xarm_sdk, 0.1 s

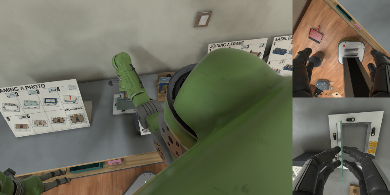R 493 -342 94, -15 15 -98, 70 -68 -21, 1, tips 18 -8 147, 18 9 147, -18 9 147, -18 -8 147. L 346 176 206, 0 0 -100, 0 -100 0, 126, tips 18 74 147, 18 -74 147, -18 -74 147, -18 74 147. Base. Head -48 55. Camera 80 -55 804, 38 -43 -82, -75 -67 0
right.set_servo_cartesian([493.2, -341.8, 93.8, -167.7, 0.1, 46.2])
right.set_gripper_position(5)
right.move_thumb(18.4, -8.1, 146.8)
right.move_index(18.4, 8.5, 147.0)
right.move_middle(-18.4, 8.5, 147.1)
right.move_ring(-18.4, -8.3, 146.7)
left.set_servo_cartesian([345.8, 176.2, 205.5, -180.0, 0.1, 0.0])
left.set_gripper_position(850)
left.move_thumb(18.4, 74.0, 146.6)
left.move_index(18.4, -74.1, 146.5)
left.move_middle(-18.4, -74.1, 146.5)
left.move_ring(-18.4, 74.1, 146.5)
base.move(0.0, 0.0, 0.0)
head.move(-48.2, 54.8)

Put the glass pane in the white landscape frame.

right.set_servo_cartesian([502.6, -351.4, 87.0, -167.9, 0.1, 46.2])
right.set_gripper_position(30)
right.move_thumb(18.4, -10.7, 146.8)
right.move_index(18.4, 11.0, 147.0)
right.move_middle(-18.4, 10.4, 147.0)
right.move_ring(-18.4, -10.7, 146.6)
left.set_servo_cartesian([346.2, 176.0, 205.4, -180.0, 0.1, 0.0])
base.move(-0.1, 0.0, 0.0)
head.move(-48.1, 54.8)
